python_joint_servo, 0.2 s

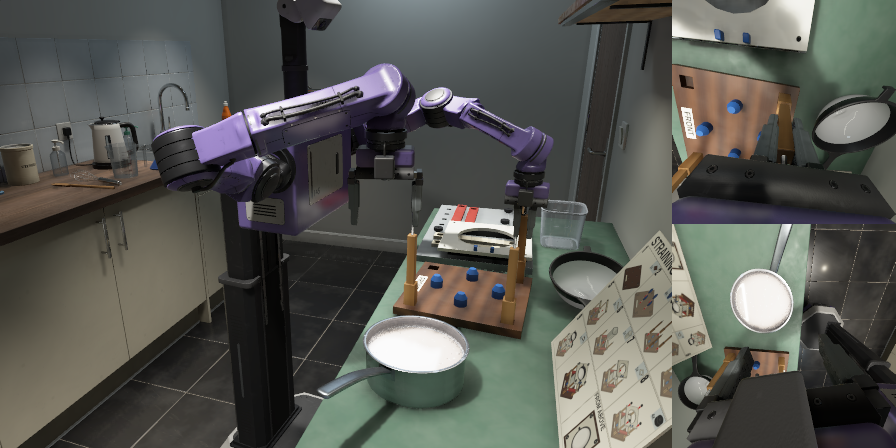R joints 154 72 50 113 66 131 -118, 408 -345 304, 0 0 -100, -96 -29 0, 94. L joints 112 15 57 65 -32 -92 -22, 608 101 154, 1 0 -100, 100 0 1, 20. Torso joints 765. Base. Camera 684 -1131 578, -40 86 -32, 91 42 -2
right.servo_j([2.688, 1.261, 0.868, 1.964, 1.160, 2.280, -2.051])
right.gripper.move(0.094)
left.servo_j([1.954, 0.254, 1.002, 1.134, -0.555, -1.598, -0.387])
left.gripper.move(0.020)
torso.move(0.765)
base.move(0.000, 0.000, 0.000)

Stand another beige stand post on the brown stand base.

right.servo_j([2.681, 1.253, 0.870, 1.956, 1.165, 2.275, -2.050])
left.servo_j([1.924, 0.250, 0.993, 1.128, -0.574, -1.567, -0.403])
left.gripper.move(0.001)
